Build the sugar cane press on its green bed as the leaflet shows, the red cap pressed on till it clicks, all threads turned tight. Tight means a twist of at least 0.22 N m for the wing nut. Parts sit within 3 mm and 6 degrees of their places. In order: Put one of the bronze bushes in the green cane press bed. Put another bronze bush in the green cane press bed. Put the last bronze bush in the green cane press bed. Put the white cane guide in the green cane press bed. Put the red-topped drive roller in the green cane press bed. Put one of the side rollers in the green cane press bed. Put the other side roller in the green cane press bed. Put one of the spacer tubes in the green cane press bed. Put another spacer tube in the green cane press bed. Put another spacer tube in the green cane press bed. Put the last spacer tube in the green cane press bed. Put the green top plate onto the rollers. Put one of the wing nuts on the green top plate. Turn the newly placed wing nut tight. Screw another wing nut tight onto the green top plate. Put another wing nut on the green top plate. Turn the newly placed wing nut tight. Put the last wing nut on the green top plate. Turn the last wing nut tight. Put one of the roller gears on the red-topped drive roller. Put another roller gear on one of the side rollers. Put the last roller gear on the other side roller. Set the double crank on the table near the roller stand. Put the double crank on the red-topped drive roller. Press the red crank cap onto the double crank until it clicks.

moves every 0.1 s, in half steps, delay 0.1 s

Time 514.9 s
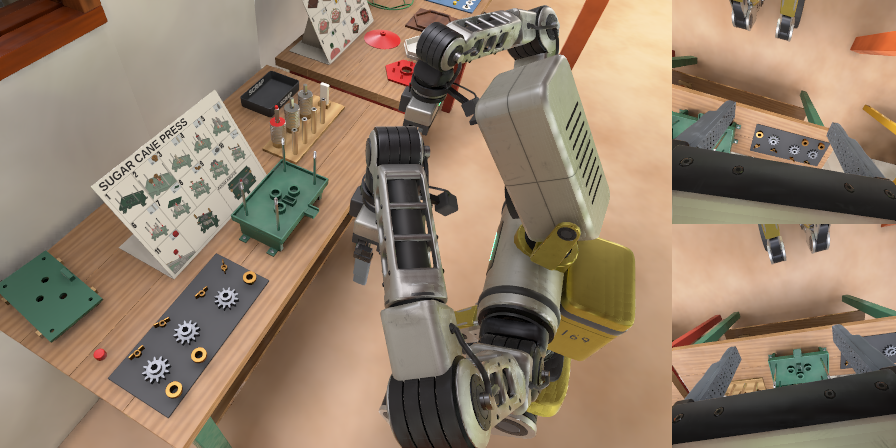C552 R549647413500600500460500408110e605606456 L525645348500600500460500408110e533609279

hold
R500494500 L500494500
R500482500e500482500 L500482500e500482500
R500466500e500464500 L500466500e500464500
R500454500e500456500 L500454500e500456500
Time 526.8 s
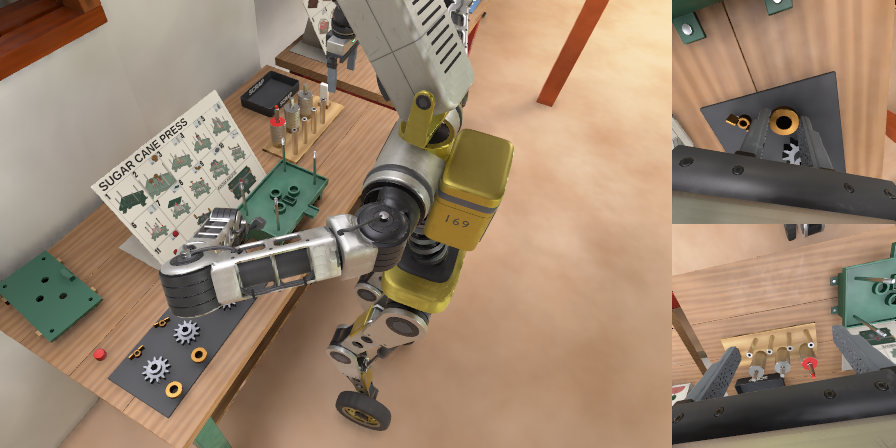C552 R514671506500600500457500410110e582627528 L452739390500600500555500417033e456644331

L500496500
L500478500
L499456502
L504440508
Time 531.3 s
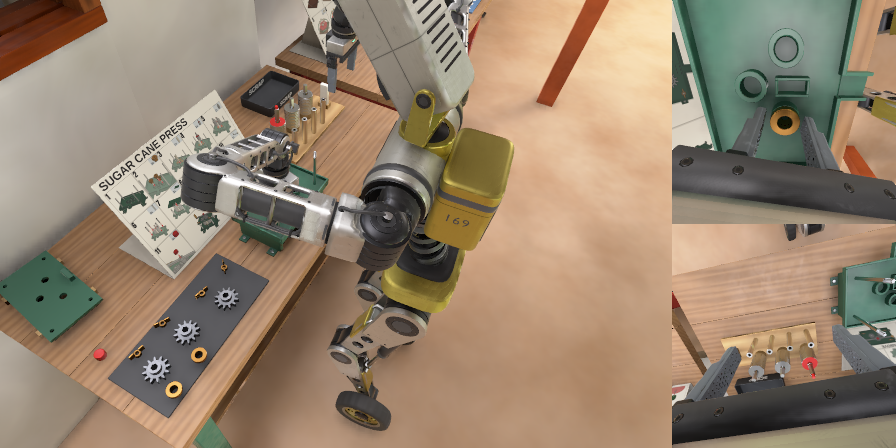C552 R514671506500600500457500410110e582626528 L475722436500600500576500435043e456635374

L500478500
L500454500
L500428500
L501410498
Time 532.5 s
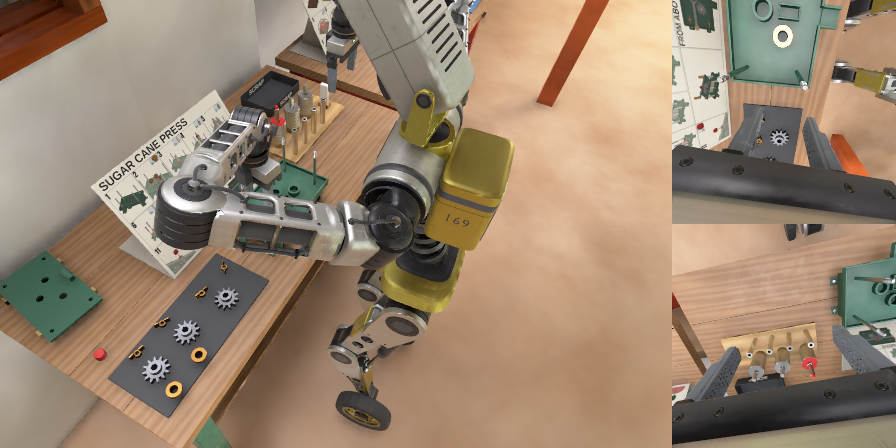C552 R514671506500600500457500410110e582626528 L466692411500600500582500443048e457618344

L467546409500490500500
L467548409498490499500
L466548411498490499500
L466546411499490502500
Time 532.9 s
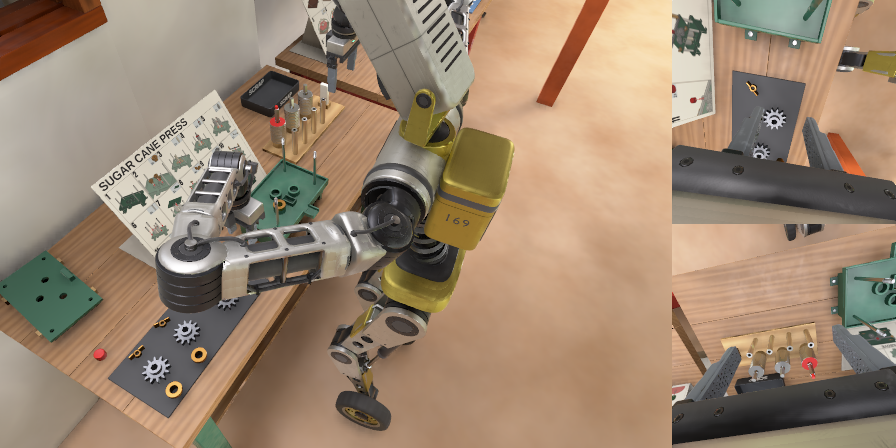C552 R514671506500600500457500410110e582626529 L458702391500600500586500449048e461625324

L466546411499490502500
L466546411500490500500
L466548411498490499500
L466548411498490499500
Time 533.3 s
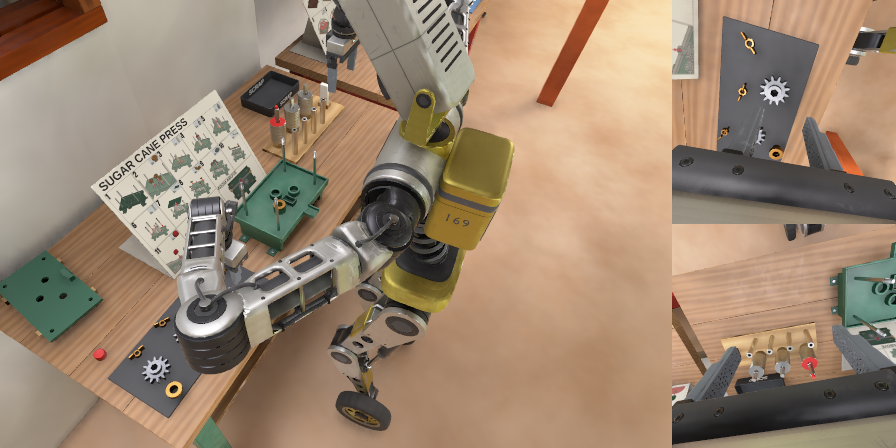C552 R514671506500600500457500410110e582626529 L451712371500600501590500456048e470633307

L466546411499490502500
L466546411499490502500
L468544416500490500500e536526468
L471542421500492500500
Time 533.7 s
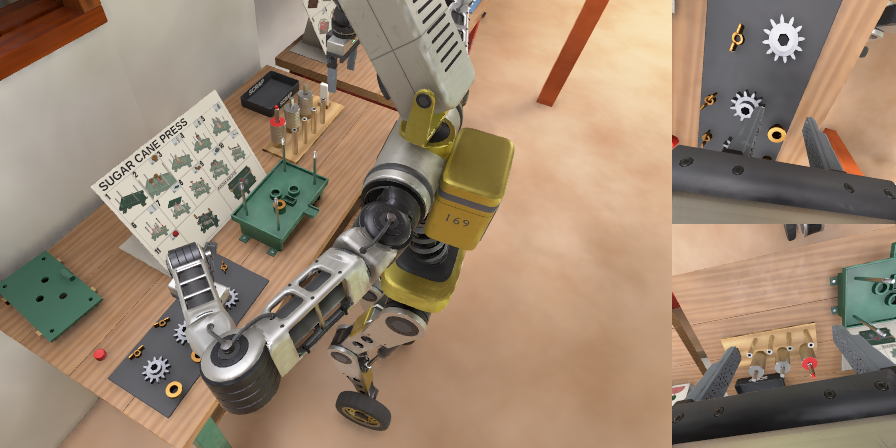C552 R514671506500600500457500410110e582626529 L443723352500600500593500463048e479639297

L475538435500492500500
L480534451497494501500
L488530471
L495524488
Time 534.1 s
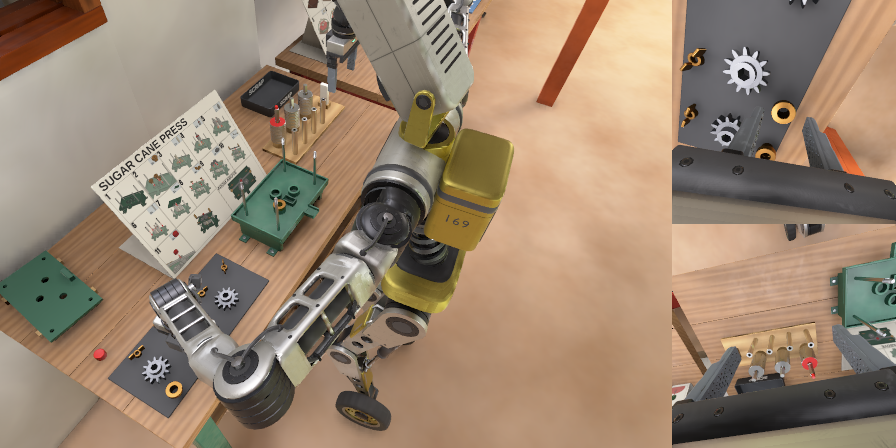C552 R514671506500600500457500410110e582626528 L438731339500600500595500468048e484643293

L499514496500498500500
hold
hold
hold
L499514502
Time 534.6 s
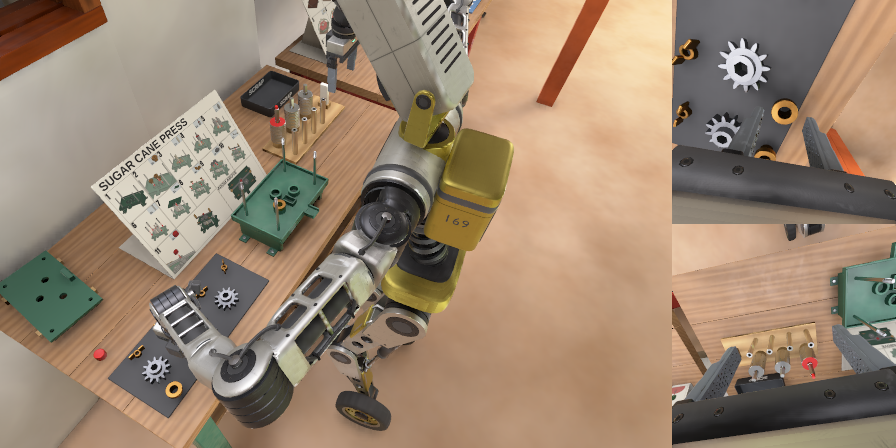C552 R514671506500600500457500410110e582626528 L438734338500600500595500469048e483643294

L501526503
L502526501
L502520501
L502510501502502501500
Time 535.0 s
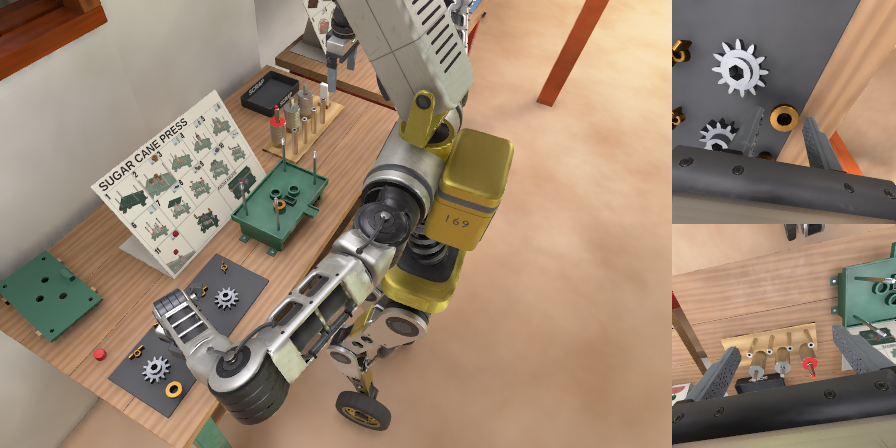C552 R514671506500600500457500410110e582626528 L438738338500600500595500469048e481644295

L500502500
L500500500500500500500
L500500500500500500460
L500500500500500500460
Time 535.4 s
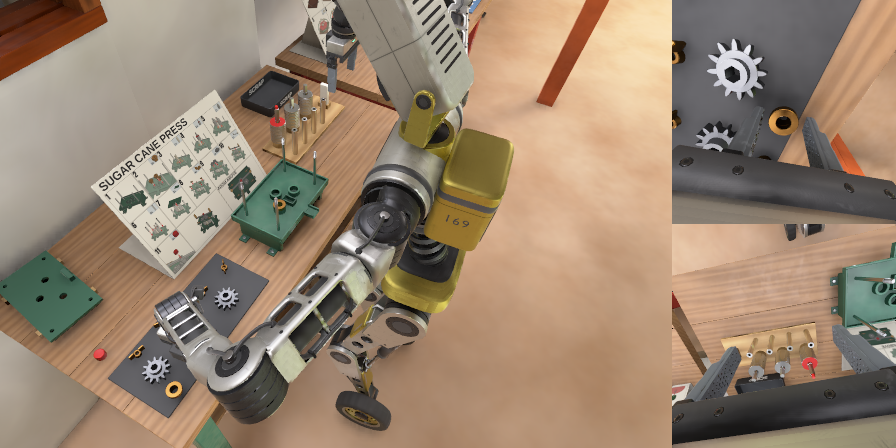C552 R514671506500600500457500410110e582626528 L438739338500600500595500468048e481644295

L500500500500500500468
hold
L499496502
L502480507
L505460516
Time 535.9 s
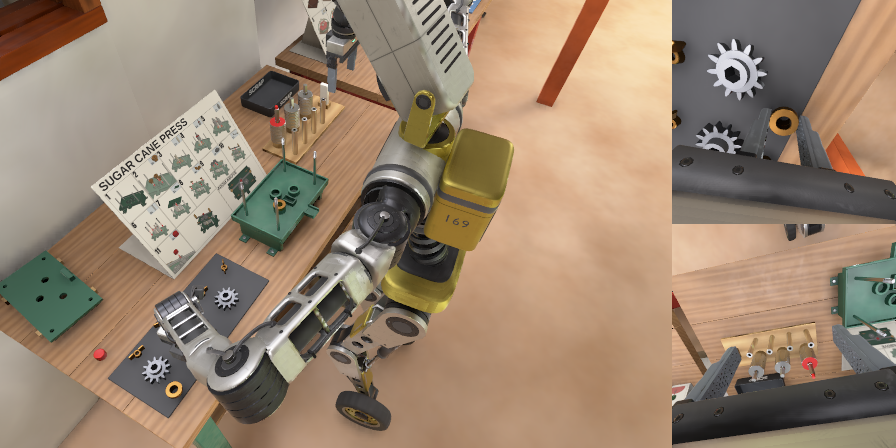C552 R514671506500600500457500410110e582626528 L438739338500600500595500468032e481644295

L511450544
L521448570503498499500
L525446586
L527446591503498497500
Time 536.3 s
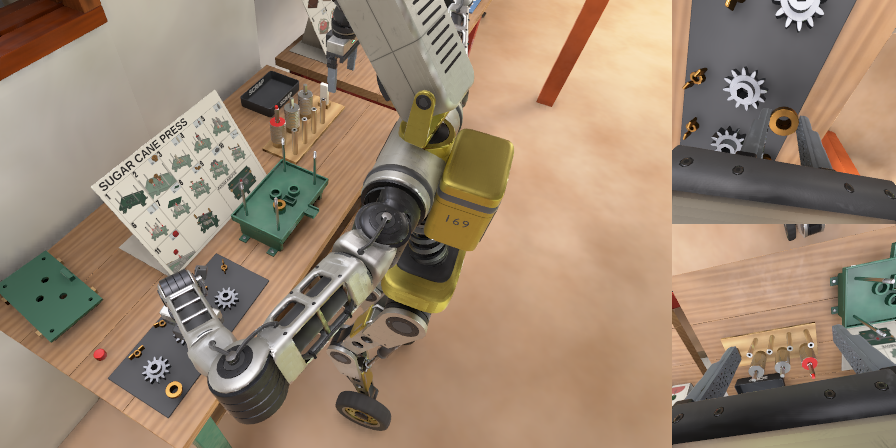C552 R514671506500600500457500410110e582626528 L441729347500600501595501468032e481643295

L527446591505498497500
L529448592
L527448593503498499500
L527446593504498499500
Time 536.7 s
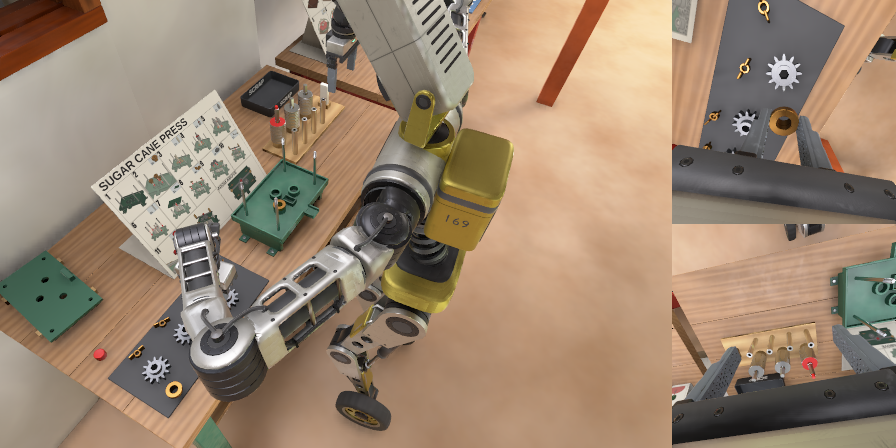C552 R514671506500600500457500410110e582626528 L447717367501600503595500470032e473640302

L529446592505500497500
R500500500 L529446592
L527446591503498499500
L527448593504498499500
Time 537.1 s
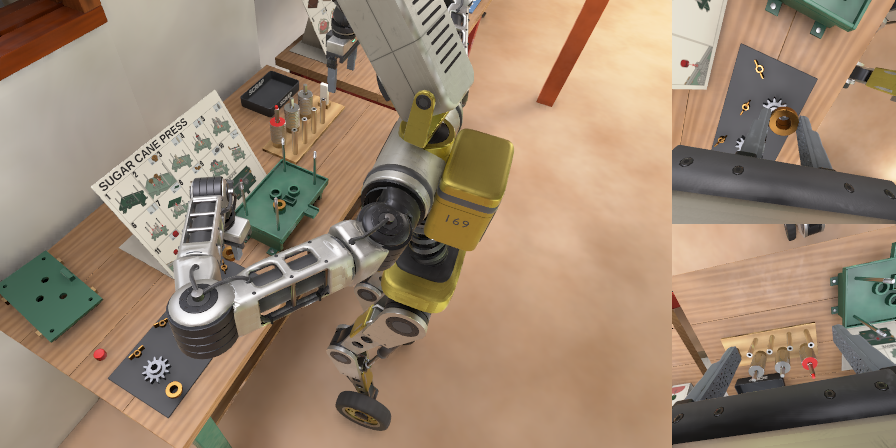C552 R514671506500600500457500410110e582626528 L453705388502600506595500470032e464636315

L527448593504498499500
L527448591504498499500e475468578
L527450593504498499500e480466582
L528456595504500499500e484472587
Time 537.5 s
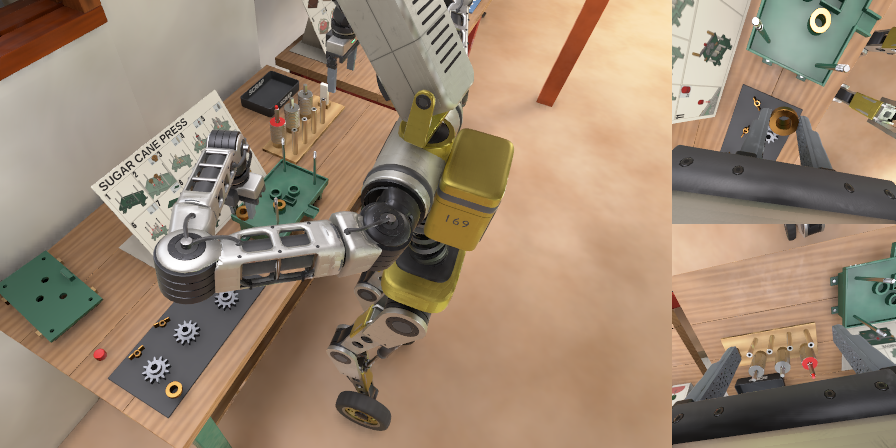C552 R514671506500600500457500410110e582626528 L459693408502600508596500472032e457629332

L529480598505500497500e489486593
L530508596
L525542584504498499500
L519572569
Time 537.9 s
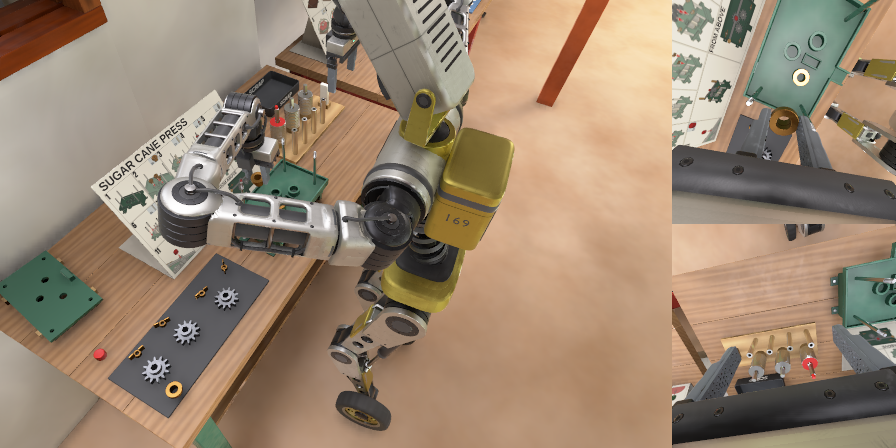C552 R514671506500600500457500410110e582626529 L466689430504599510596499473032e454626353

L516586556
L514586549503500499500
L510574539
L506562527504498501500
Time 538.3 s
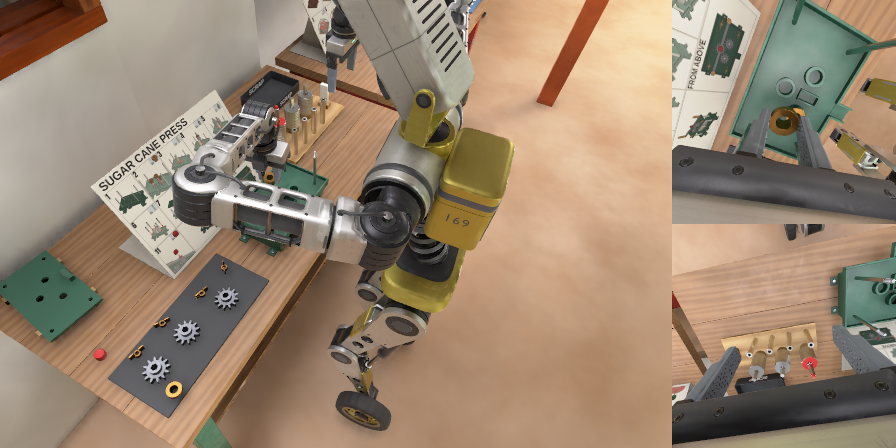C552 R514671506500600500457500410110e582626529 L470706443504599512596499473032e454635367

L502546513
L502530507
L501516503
hold
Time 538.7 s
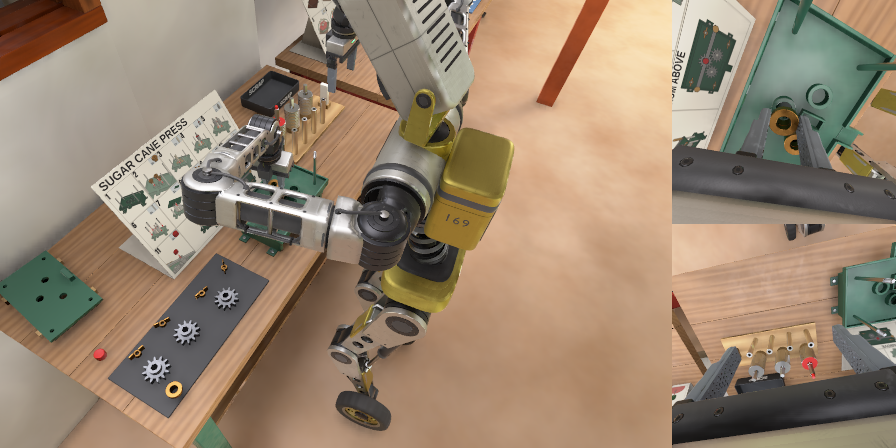C552 R514671506500600500457500410110e582626528 L471716447504599514597500474032e455642372

hold
hold
L500504500
L499510502
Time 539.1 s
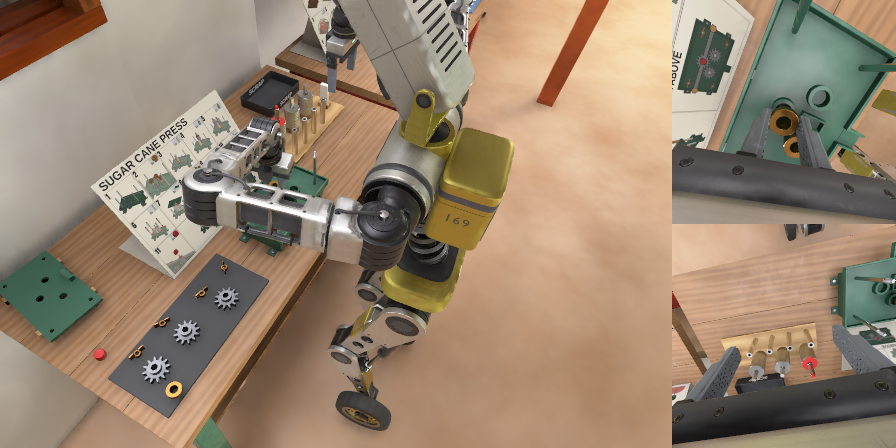C552 R514671506500600500457500410110e582626529 L471717447504599514597500474032e455642372

L500512500
L500508500
L499504497
L499504496497502501500
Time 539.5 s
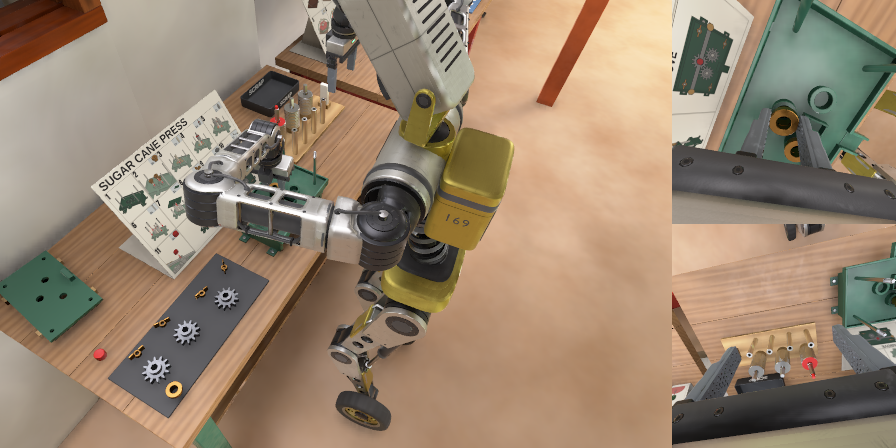C552 R514671506500600500457500410110e582626529 L471719448504599514597500474032e455643373

L500504500486502504500
L499504502475500506500
L501500503482500505500
hold
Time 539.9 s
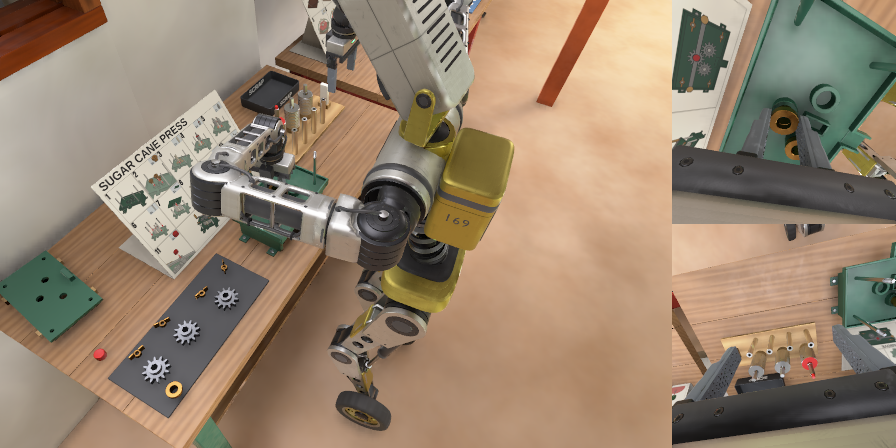C552 R514671506500600500457500410110e582626528 L471720447501600502596500473031e457643378

hold
L500494500
L499488502
L499488502
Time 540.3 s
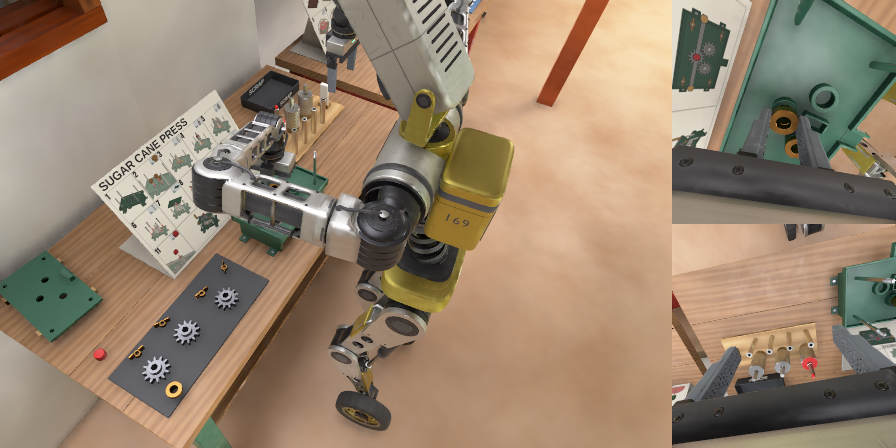C552 R514671506500600500457500410110e582626528 L471719448500600501596500473031e457642380

L500490500
hold
hold
hold
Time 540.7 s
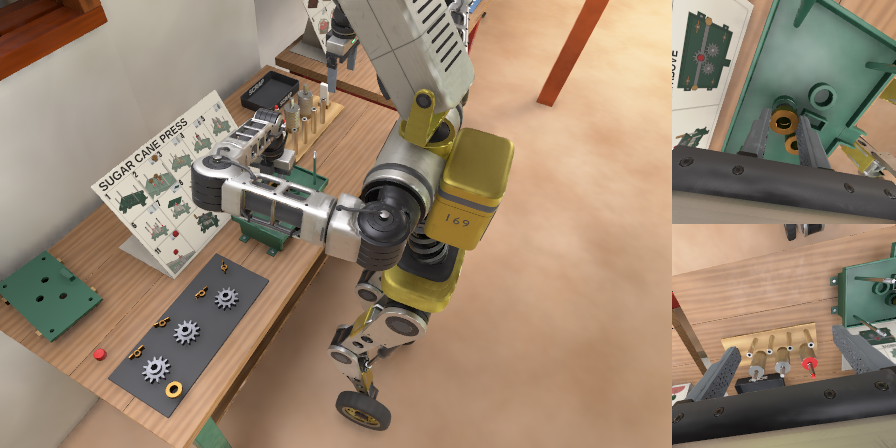C552 R514671506500600500457500410110e582626529 L471717448500600501596500473031e457641379

L501502498502500501500
L501506498504500501500
L500508500
L500508500
L501506498
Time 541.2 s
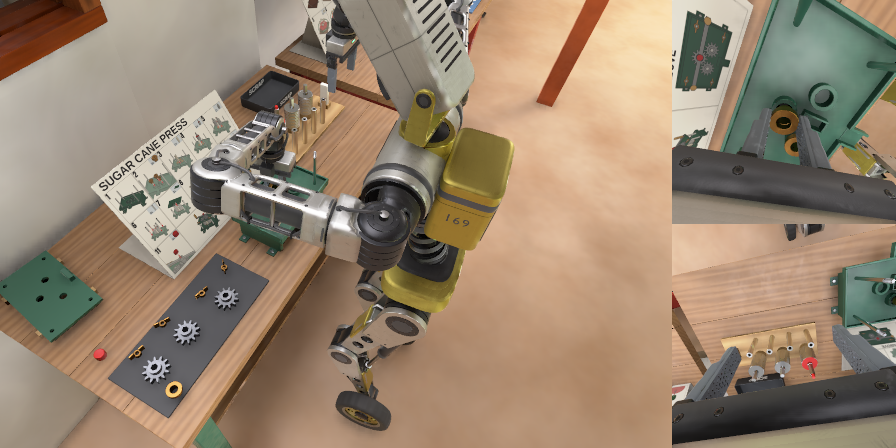C552 R514671506500600500457500410110e582626529 L471719447500600503596501473031e457642379

L499504496
L501504498488500505500
L501504503475500506500
L502502501480500504500
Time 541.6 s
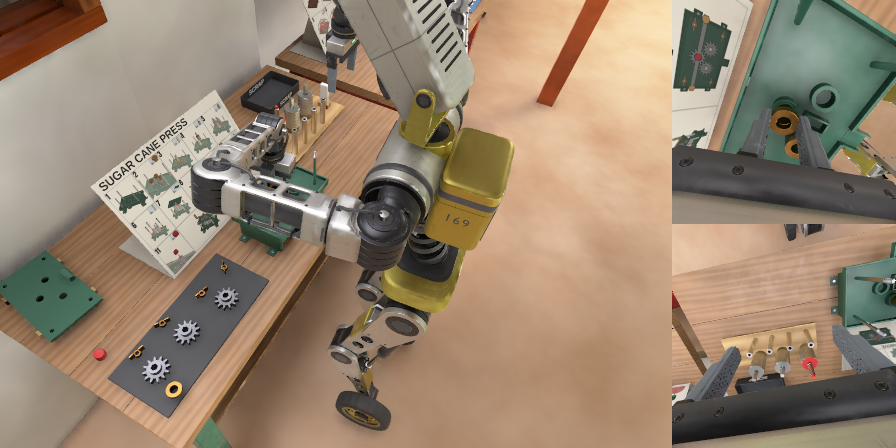C552 R514671506500600500457500410110e582626529 L471720447498600500596502473031e457642380

hold
hold
hold
L500508500497500501500
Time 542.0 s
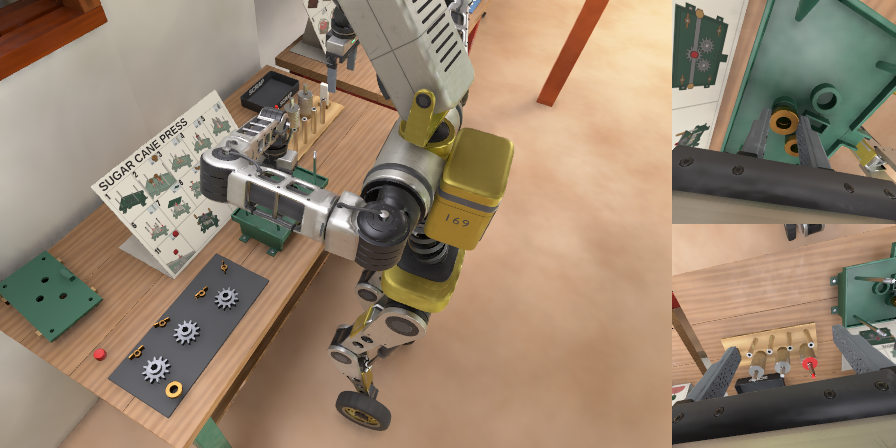C552 R514671506500600500457500410110e582626529 L471720448497600492596501473031e459642385

L500518500496500501511
L500514500
hold
hold
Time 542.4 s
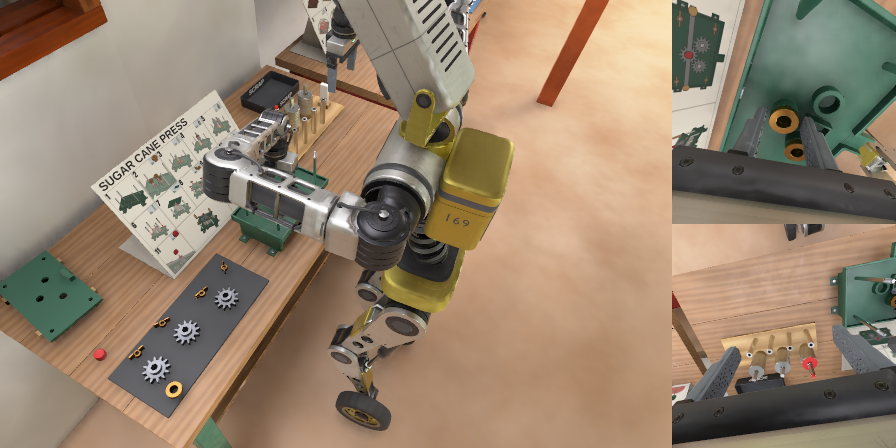C552 R514671506500600500457500410110e582626528 L471722448496599490596501473042e460643387

L502498501
L501480498
L498456493500498500506e495464488
L492432480e490448472
L490416467500498500500e486450458
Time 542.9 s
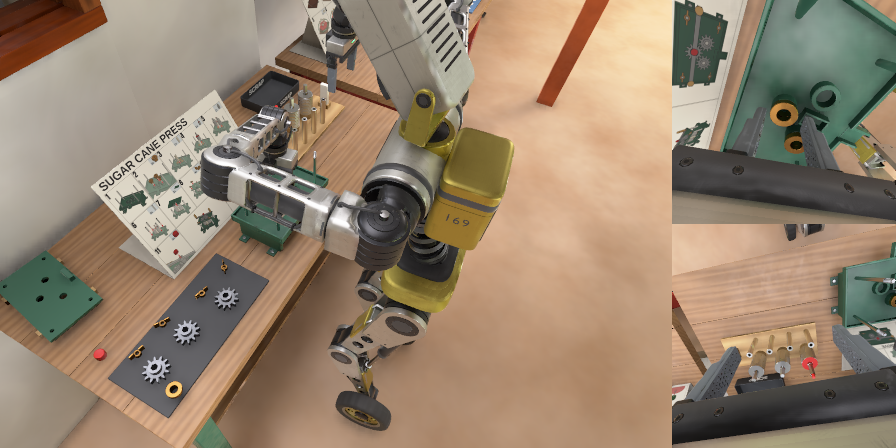C552 R514671506500600500457500410110e582626529 L471718447496599490596501474048e460640385

L488406460500498500500e486448445
L485406455500498500500e489448442
L483418444501496498500e491452432
L477436429501494498500
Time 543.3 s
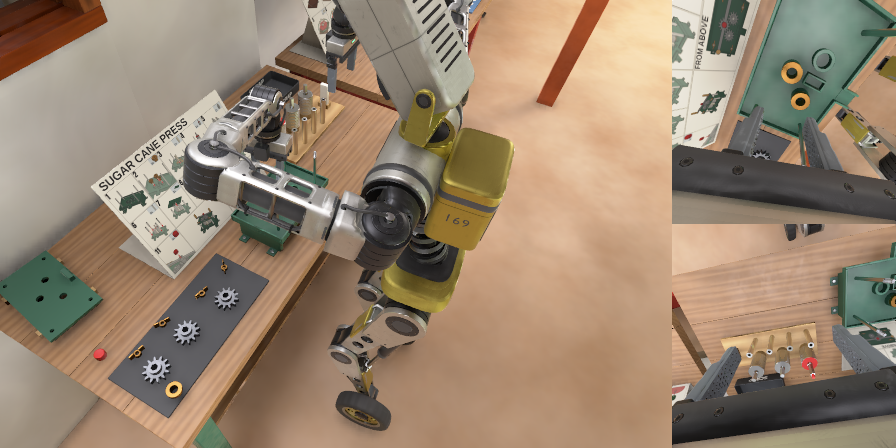C552 R514671506500600500457500410110e582626529 L468698439496600491597502475048e457628374

L472464413503494499500
L468492403
L467512401500494500500
L467524401500492500500
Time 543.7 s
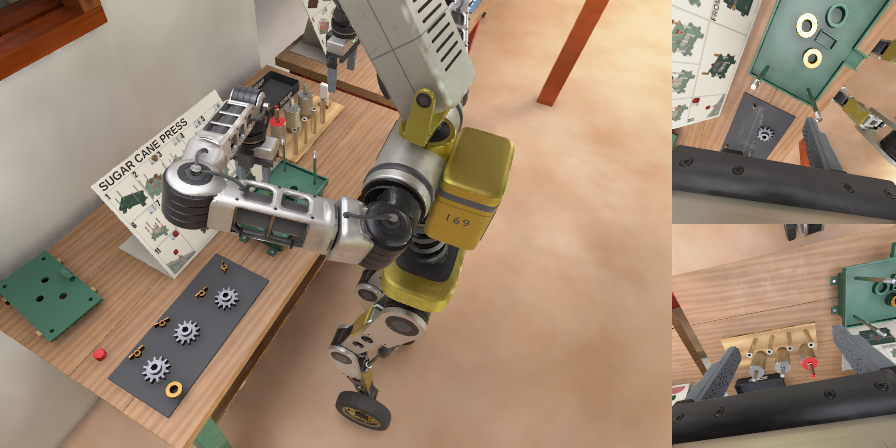C552 R514671506500600500457500410110e582626529 L462689420497600493598501479048e455623354

L468534403501494498500
L470540406501494498500
L470540406503494499500e528522408
L470540406502494501500
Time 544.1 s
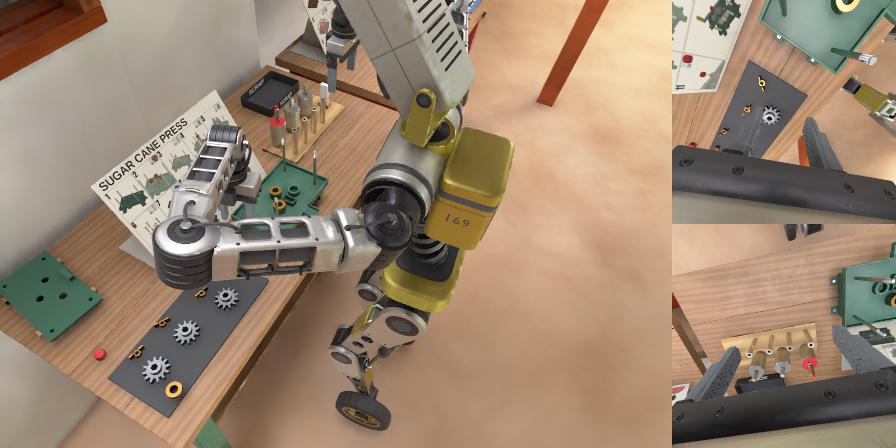C552 R514671506500600500457500410110e582626529 L455696399498600494599501484048e457628331

L470540406502494501500
L470540406
L470540406501496498500
L470540406501494498500
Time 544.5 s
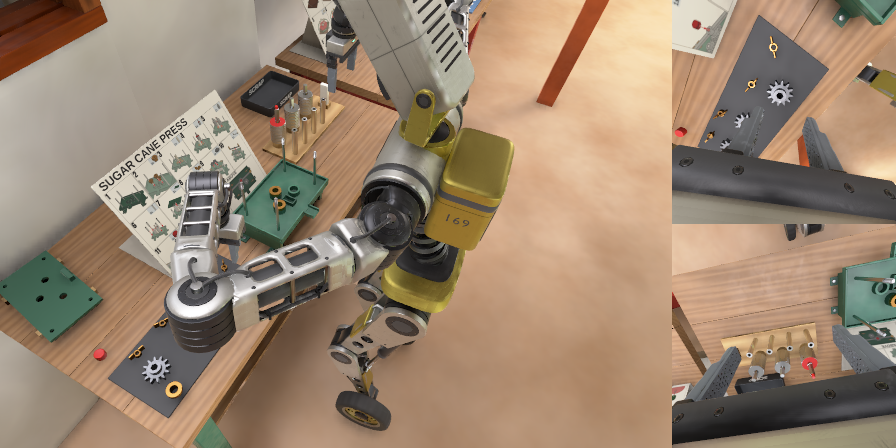C552 R514671506500600500457500410110e582626529 L448705378499600496599501488048e466634312

L468540405502494501500
L468538405502494501500
L470538406502494501500
L469540408502494501500
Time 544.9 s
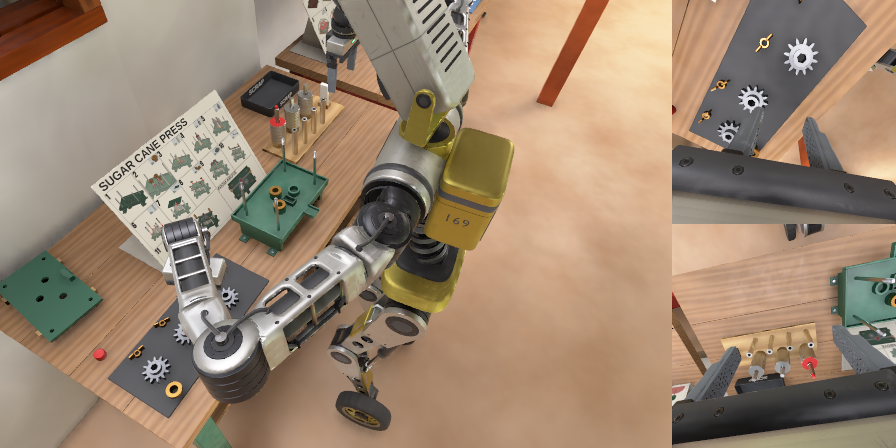C552 R514671506500600500457500410110e582626529 L441714357500600497600500492048e477640299

L470540406500494500500
L470540406500494500500
L470538410502494501500
L472536417502494501500
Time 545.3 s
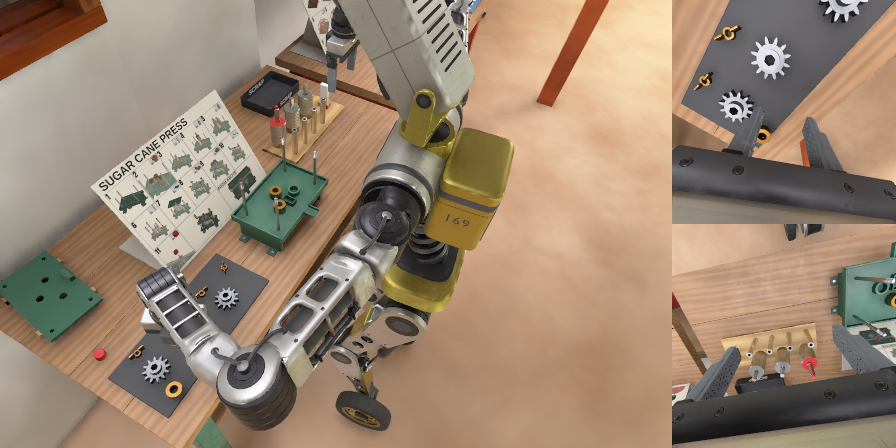C552 R514671506500600500457500410110e582626529 L435723336500600498600500497048e485643292

L476534431502496501500
L481532448
L490528467500498500500
L496524486e491496503
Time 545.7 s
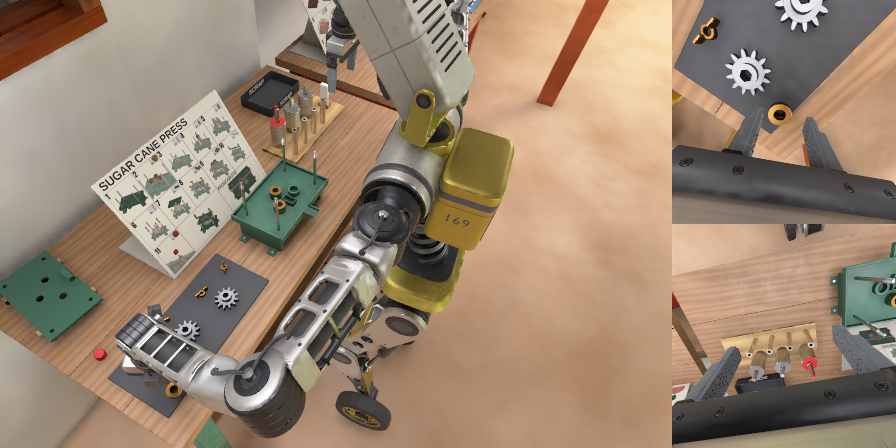C552 R514671506500600500457500410110e582626529 L429730321500600500600500500048e487644291

L499514497
hold
hold
hold
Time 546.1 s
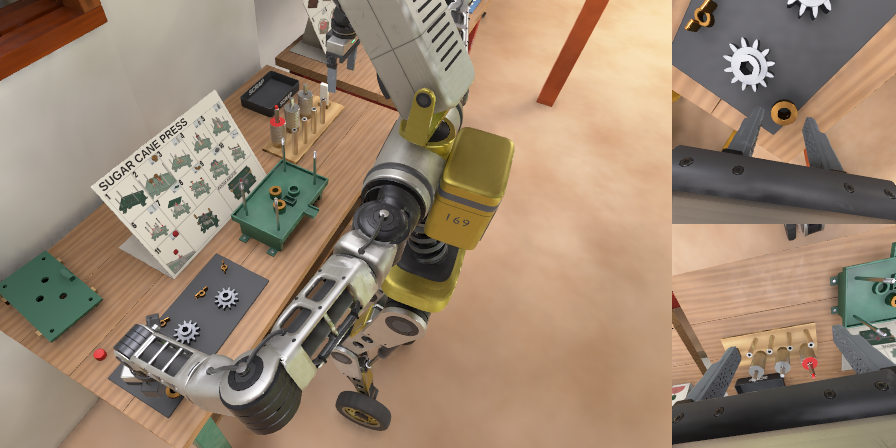C552 R514671506500600500457500410110e582626529 L429734319500600500600500500048e486644292

L500512500
L500524500
L500526500
L500520500499498502500
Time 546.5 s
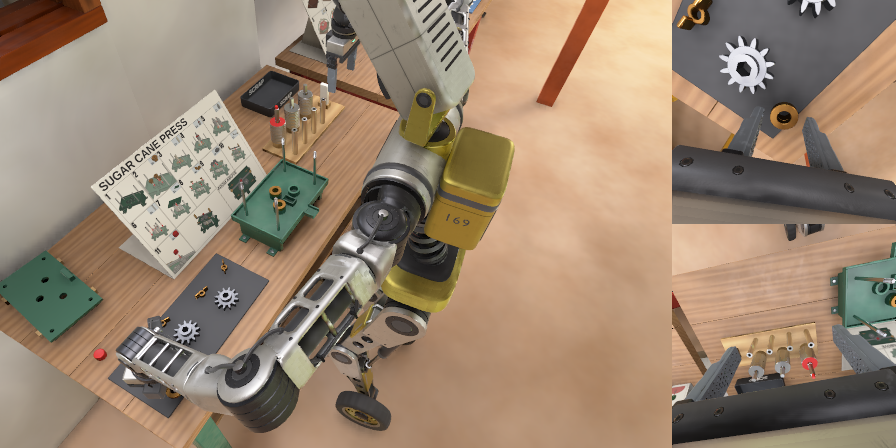C552 R514671506500600500457500410110e582626529 L429737319500600500600500500048e485644293

L500510500
L500504500500500500500
L500500500
L500500500500500500460
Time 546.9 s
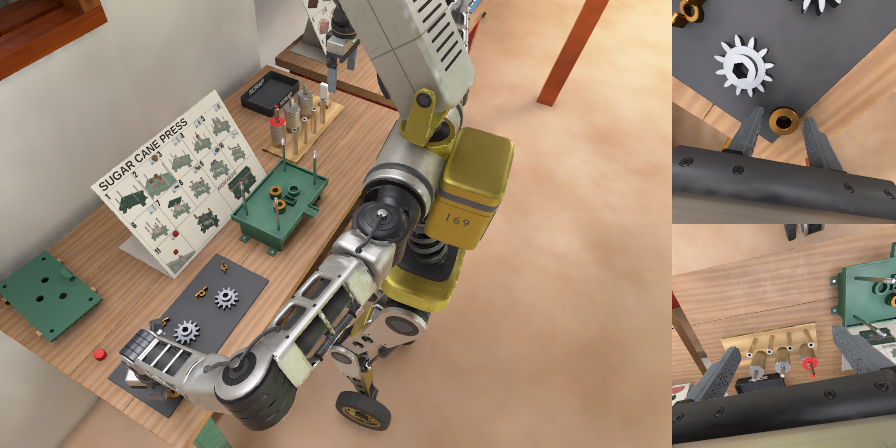C552 R514671506500600500457500410110e582626529 L429739319500600500600500501048e484645293

L500498500500500500460
L500500500500500500467
hold
L500496500
L502478507
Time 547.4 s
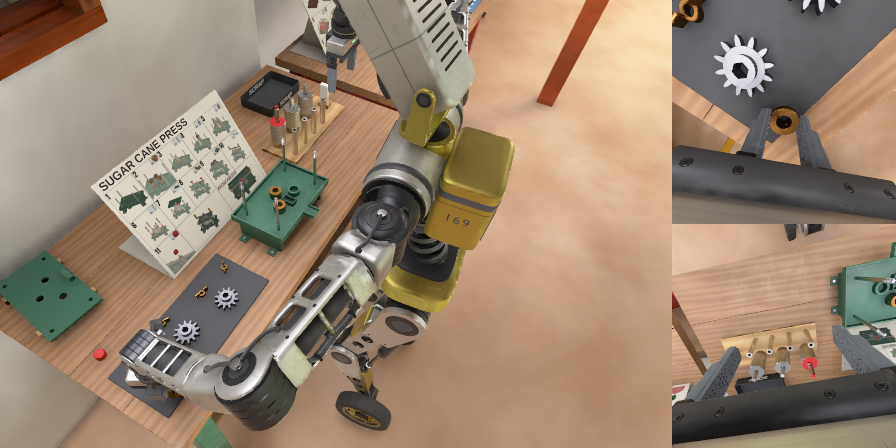C552 R514671506500600500457500410110e582626529 L429739319500600500600500501031e484645293

L507460517500502500500
L519454544502504501500
L529452573502506501500
L535452587503508499500
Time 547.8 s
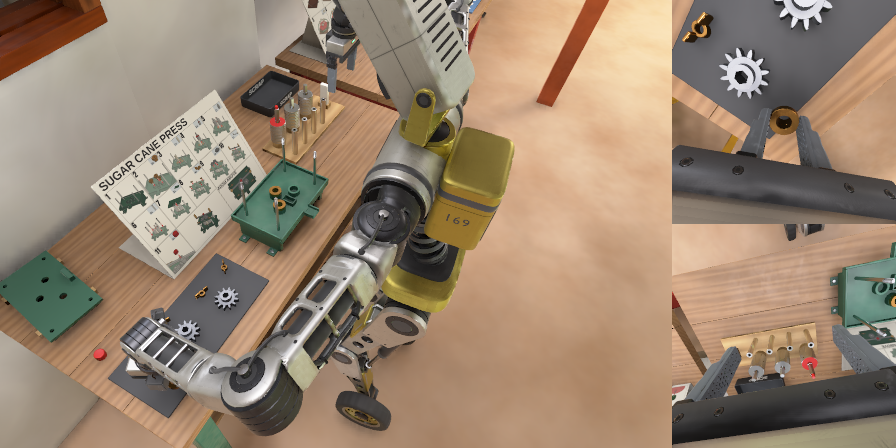C552 R514671506500600500457500410110e582626529 L431732324499600500600501500031e487644291

L535452591503508499500
L537452592504508499500
Re500502500 L537452592504508499500e476486515
L537452592503508499500
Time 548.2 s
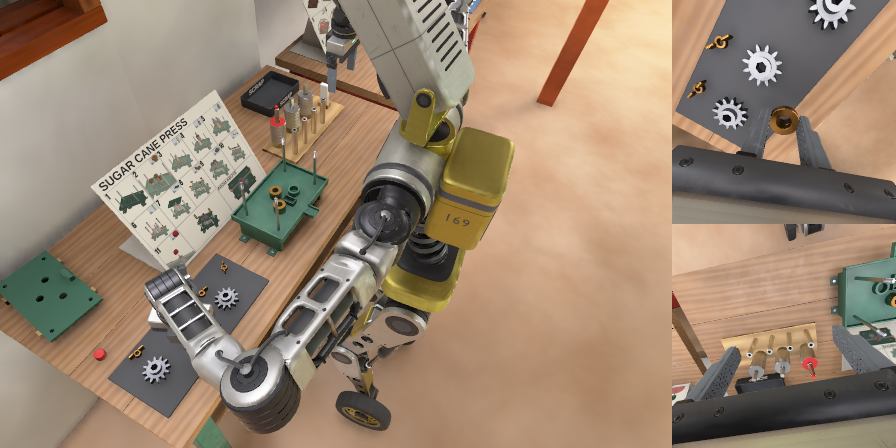C552 R514671506500600500457500410110e582626529 L439721343499600502600501494031e486643292

L537452592503508499500
L539454593503510497500
L537452592504510499500
L537452592504508499500e455474546
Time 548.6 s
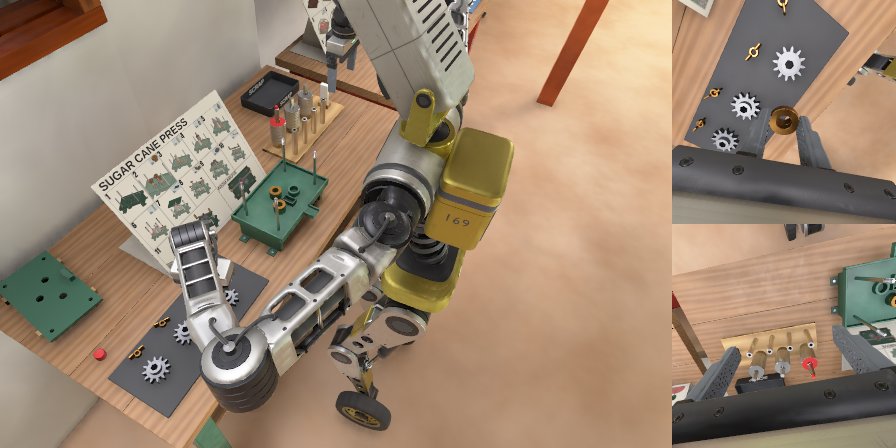C552 R514671506500600500457500410110e582626529 L447711364500600504599500487031e478639298

L537452592503508499500e450470557
L537452592503508499500e452468564
L539454593504508499500e456468572
L539454593504508499500e459472573
